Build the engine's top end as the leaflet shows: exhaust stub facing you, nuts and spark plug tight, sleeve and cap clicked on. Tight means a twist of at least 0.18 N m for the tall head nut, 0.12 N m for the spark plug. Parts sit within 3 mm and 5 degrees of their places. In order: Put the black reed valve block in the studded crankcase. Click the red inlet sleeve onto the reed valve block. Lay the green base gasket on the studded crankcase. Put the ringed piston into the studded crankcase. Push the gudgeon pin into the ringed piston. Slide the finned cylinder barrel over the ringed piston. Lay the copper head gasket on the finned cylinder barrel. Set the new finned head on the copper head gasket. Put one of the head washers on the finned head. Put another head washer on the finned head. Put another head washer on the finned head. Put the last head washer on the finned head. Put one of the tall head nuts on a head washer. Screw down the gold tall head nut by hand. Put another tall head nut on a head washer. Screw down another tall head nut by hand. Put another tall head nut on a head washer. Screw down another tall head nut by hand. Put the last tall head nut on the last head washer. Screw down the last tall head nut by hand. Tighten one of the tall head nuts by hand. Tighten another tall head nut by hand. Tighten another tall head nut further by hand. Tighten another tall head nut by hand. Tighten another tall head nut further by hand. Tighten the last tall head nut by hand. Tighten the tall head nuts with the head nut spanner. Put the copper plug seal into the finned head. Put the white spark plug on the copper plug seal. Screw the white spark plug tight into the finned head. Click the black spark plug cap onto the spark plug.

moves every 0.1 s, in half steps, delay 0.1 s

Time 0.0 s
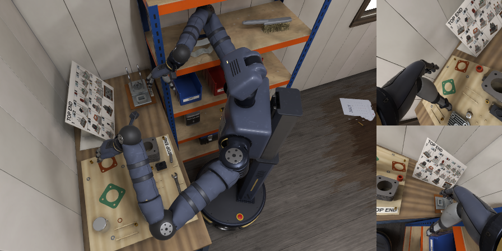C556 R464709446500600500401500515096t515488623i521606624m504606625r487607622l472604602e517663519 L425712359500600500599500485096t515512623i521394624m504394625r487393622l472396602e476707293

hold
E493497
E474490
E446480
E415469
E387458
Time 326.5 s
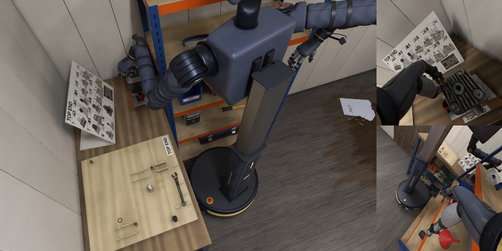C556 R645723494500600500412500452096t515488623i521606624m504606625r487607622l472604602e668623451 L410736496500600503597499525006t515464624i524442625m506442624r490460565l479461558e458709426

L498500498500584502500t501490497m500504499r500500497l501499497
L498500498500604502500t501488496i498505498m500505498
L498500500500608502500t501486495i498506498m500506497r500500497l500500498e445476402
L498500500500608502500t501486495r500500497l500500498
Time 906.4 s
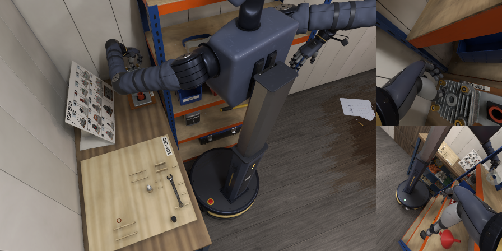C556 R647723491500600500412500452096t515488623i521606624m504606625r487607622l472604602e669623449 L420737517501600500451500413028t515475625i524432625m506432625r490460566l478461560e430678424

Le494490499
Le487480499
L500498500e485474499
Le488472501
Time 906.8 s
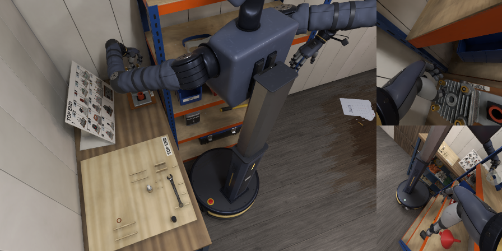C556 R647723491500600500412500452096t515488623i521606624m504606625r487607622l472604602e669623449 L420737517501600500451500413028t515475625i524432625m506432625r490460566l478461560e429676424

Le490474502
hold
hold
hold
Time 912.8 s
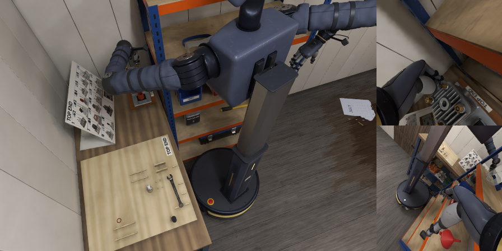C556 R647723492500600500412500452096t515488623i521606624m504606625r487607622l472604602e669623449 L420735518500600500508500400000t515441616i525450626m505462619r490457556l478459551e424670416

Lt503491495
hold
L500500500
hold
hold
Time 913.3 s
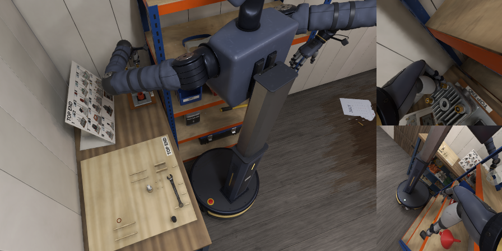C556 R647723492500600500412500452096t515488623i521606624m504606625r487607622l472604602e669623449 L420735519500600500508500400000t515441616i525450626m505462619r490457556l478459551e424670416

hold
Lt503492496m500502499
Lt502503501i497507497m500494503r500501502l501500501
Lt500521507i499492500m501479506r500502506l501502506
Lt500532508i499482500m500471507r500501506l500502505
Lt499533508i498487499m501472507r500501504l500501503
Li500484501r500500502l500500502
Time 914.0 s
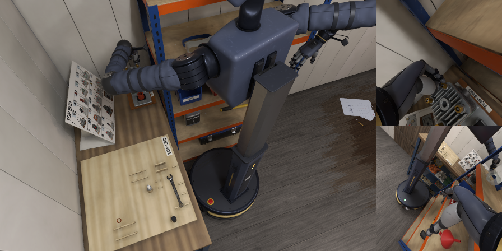C556 R647723491500600500412500452096t515488623i521606624m504606625r487607622l472604602e669623449 L420735519500600500508500400000t516443616i524448625m505456617r490459561l479460556e424670417

Lr500500502
Lt498525506r500500502l500500502
Lt498527505r500500502l500500502
R497498497 L497510486t498530505
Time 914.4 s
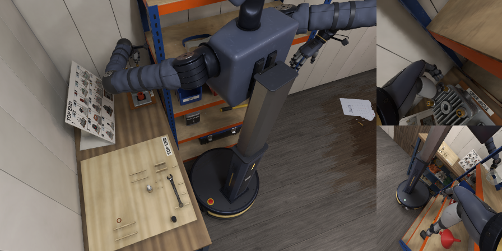C556 R648723492500600500412500453096t515488623i521606624m504606625r487607622l472604602e669623448 L420734520500600501508501400011t516458620i524432625m506432625r490459564l478461558e424670417

Lt498532505r500501501
L497516486t498528503r500501501
L498506500t500502501
Lt501489500
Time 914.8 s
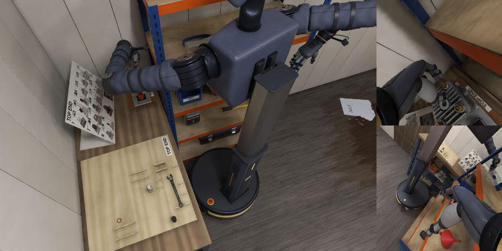C556 R647723491500600500412500452096t515488623i521606624m504606625r487607622l472604602e669624449 L420735518500600500508500400042t514489625i524432626m506432626r490460566l478461559e424670416

Lt501486499
L502498500t500491499
hold
Lt500498500
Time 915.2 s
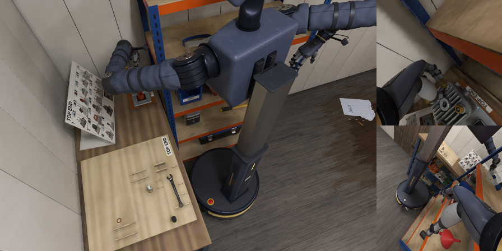C556 R647723492500600500412500452096t515488623i521606624m504606625r487607622l472604602e669623449 L420735519500600500508500400032t515478625i524432626m506432626r490460566l478461559e424670416

hold
R500500500 L500502498
L500510492
L499516488
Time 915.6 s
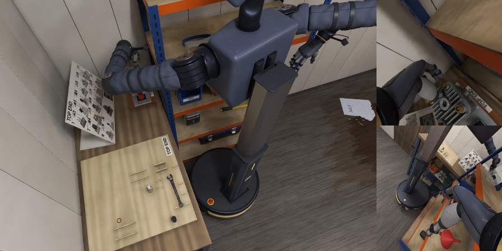C556 R647723491500600500412500452096t515488623i521606624m504606625r487607622l472604602e669623449 L420735518500600500508500400029t515476625i524432626m506432626r490460566l478461559e424670416

L500512490500502500500
L499504496500504500500
hold
hold
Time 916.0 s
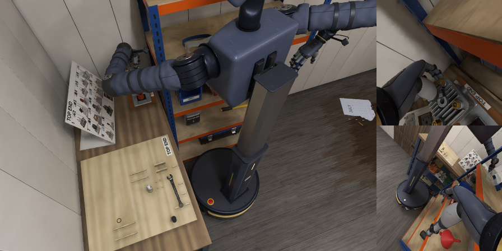C556 R647723491500600500412500452096t515488623i521606624m504606625r487607622l472604602e669623449 L420737517500600500507500400029t515475625i524432626m506432626r490460566l478461559e424671415

hold
hold
hold
L500496502
L501494504498500500500
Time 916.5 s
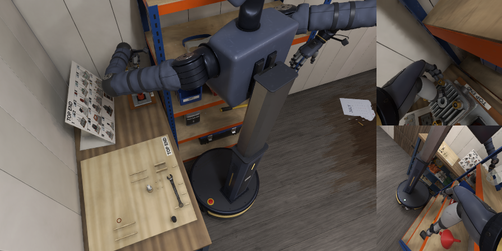C556 R647723491500600500412500452096t515488623i521606624m504606625r487607622l472604602e669623448 L420737517500600500506500400029t515475625i524432626m506432626r490460566l478461559e424671415

hold
L502498501
hold
hold
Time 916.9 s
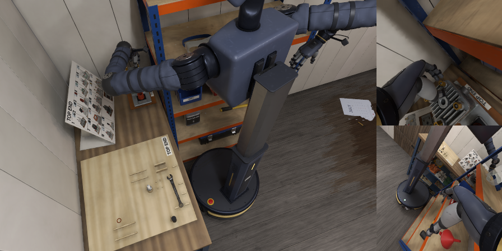C556 R647723491500600500412500452096t515488623i521606624m504606625r487607622l472604602e669623449 L420737517500600499506499400029t515475625i524432626m506432626r490460566l478461559e424670416

hold
Lt500495500i500506500m500505500
hold
Lt500495500i500506500m500506500
Lt500495500i500506500m500506500
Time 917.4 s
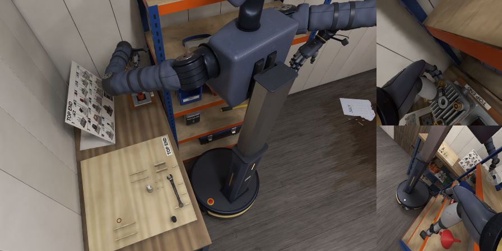C556 R647723491500600500412500452096t515488623i521606624m504606625r487607622l472604602e669623449 L420736517500600499506499400021t515472625i524436626m506435626r490460566l478461559e424670416

Lt500495500i500506500m500506500
Lt500495500i499505500m500506500
Lt500498499i499502499m500501499
Lt500493497i499503498m500502498r500500499l501500499
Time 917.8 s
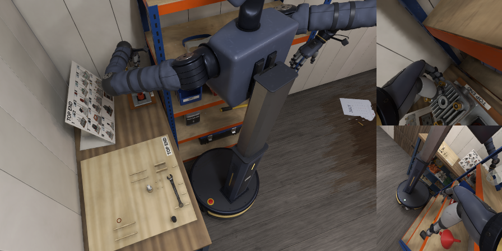C556 R647723491500600500412500452096t515488623i521606624m504606625r487607622l472604602e669623449 L420736517500600499506499400010t515467625i524443626m506442626r490460566l478461559e424670416

Lt501487495i499506497m500504497r500500497l501500497
Lt501487496
Lt501487496i499506498m500504498r500500497l501500497
Lt501485495i498507497r500500497
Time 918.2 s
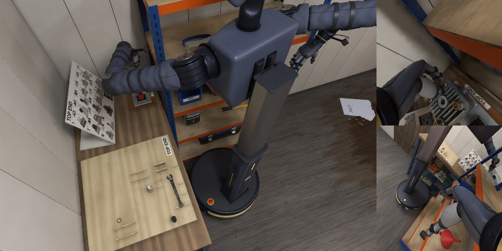C556 R647723491500600500412500452096t515488623i521606624m504606625r487607622l472604602e669623449 L420737517500600499506499400006t516465624i524443625m506445623r490460563l479460557e424670416

Lt501484494i498508497m500504498r500500497l500500498
Lt501483494i498509497r500500497l500500498
Lm500504498r500500497l500500498
Ll500499498
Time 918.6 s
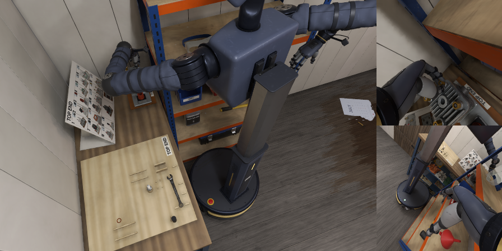C556 R647723491500600500412500452096t515488623i521606624m504606625r487607622l472604602e669623449 L420737517500600499506499400005t515464624i523444625m506446623r491460559l479460554e424670416

Lr500499498l500499498
hold
hold
L499498502500520500500r499499499l500499499
L499498502500540500500
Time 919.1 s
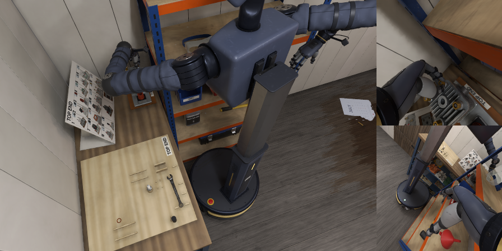C556 R647723491500600500412500452096t515488623i521606624m504606625r487607622l472604602e669623449 L420737517500600499506499400005t515464624i524444625m506446623r491459557l479459552e424670416

L499500502500548500500
L500498502502546500500r500498499
L500498502502530500500
hold
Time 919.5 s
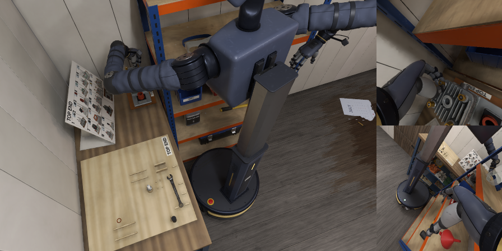C556 R647723491500600500412500452096t515488623i521606624m504606625r487607622l472604602e669623448 L420737517500600500472500404004t515464624i524444625m506446623r490458556l478458551e425671419

hold
hold
L500500502500520500500t501486495i498508497m500503499
L500500502498540500500t501488496i499507497m500502499
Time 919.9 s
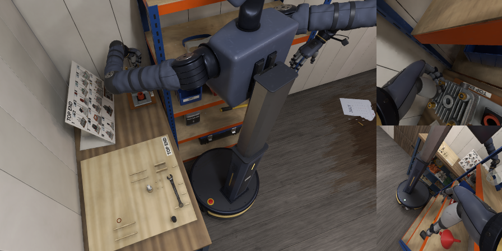C556 R647723491500600500412500452096t515488623i521606624m504606625r487607622l472604602e669623449 L420737517500600500468500405004t515464624i524443625m506446623r490457556l478458551e425672419

L500500502498548500500t501487495i498508497m500503499
L500500502500546500500t501485494i498509496m499504498
L502498501500530498500t501484494m499505498
Lt500483494i498510496
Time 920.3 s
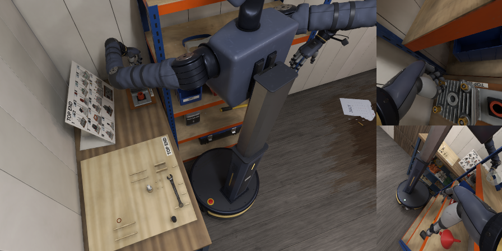C556 R647723491500600500412500452096t515488623i521606624m504606625r487607622l472604602e669623449 L420737517500600500440500420004t516464623i524444625m506446623r490457556l478458551e428673427

L500498502500502500500i498510497
hold
Lt500487496i499508497m500502499
Lt500496499i499503499m500501500
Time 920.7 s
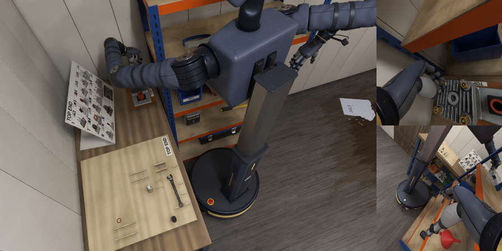C556 R647723491500600500412500452096t515488623i521606624m504606625r487607622l472604602e669623449 L420737517500600500438500422003t516464623i524444625m505447623r490457556l478458551e428673428

Lt500501500i500499500m500499500
Lt500502500i499497500m500497500
Lt500502499i500496499m500496500
Lt500503499i500496499m500495500
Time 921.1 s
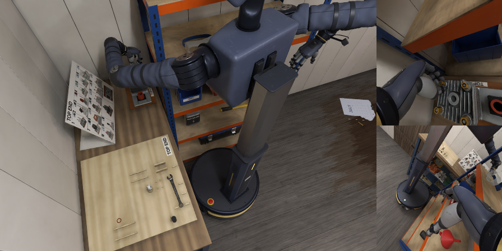C556 R647723491500600500412500452096t515488623i521606624m504606625r487607622l472604602e669623449 L420736517500600500438500422009t516467624i524441625m505446623r490457556l478458551e428673428

Lt500509500i500491500m500489501r500502504l500501504
Lt499508501i500492501m501489502r500501504l500501503
Lt499505501m501492502r500502507l501502506
Lm501496501l500501503
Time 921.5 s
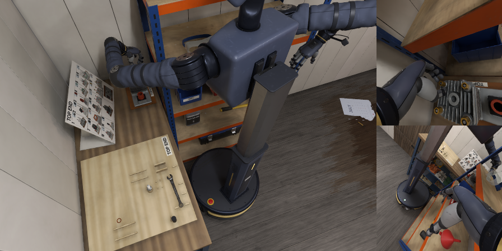C556 R647723491500600500412500452096t515488623i521606624m504606625r487607622l472604602e669623448 L420736518500600500438500422027t515475624i524433625m506434624r490459559l478460554e428673429

Lr500500503l500500503
Lr500500502l500500502
Lr500500502
Lr500500502
Ll501500501
Lr500500501
hold
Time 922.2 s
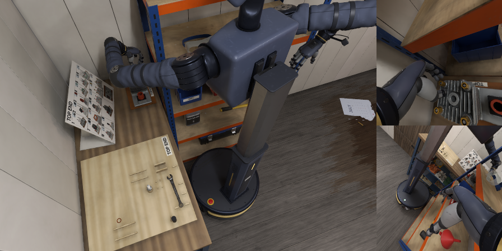C556 R647723491500600500412500452096t515488623i521606624m504606625r487607622l472604602e669623449 L420736517500600500438500422029t515476624i524432625m506431625r490460566l479461559e428673428

hold
L500500498
L497502497500494500500
L497502497500464500500
L498500499500434502500e476490442
L500500498500426502500
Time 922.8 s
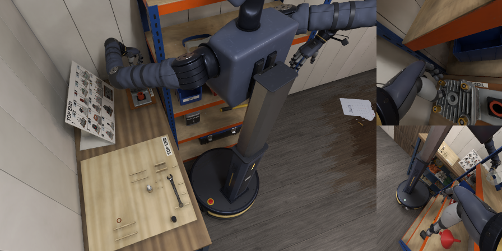C556 R647723492500600500412500452096t515488623i521606624m504606625r487607622l472604602e669623449 L420737517500600499447499415029t515476624i524432625m507431625r490460566l479461559e427673425

L501498498502428500500
L504500499502430500500e499514467
L505500503502428500500e513544476
L500502502500432500500e520548487
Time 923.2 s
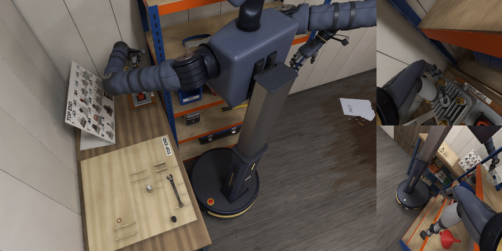C556 R647723491500600500412500452096t515488623i521606624m504606625r487607622l472604602e669623449 L420737517499600500498500400029t515476624i524432625m507431625r490460566l479461559e424672416

L498498500500458500500
L498498500500484500500
hold
hold
